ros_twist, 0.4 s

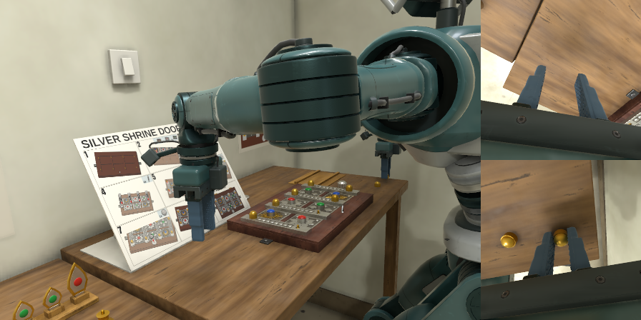R 249 -433 26, 0 0 -100, 1 -100 0, 19. L 330 410 113, 0 0 -100, 34 -94 0, 40. Base. Camera -88 834 359, 60 -77 -21, -80 -60 -5

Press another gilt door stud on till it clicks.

right_twist: {linear: {x: 0.024, y: 0.124, z: 0.123}, angular: {x: 0.00, y: 0.01, z: 0.00}}
right_gripper: {position: 0.000}
left_twist: {linear: {x: 0.000, y: 0.000, z: 0.000}, angular: {x: 0.00, y: 0.00, z: 0.00}}
left_gripper: {position: 0.040}
cmd_vel: {linear: {x: 0.000, y: 0.000}, angular: {z: 0.000}}
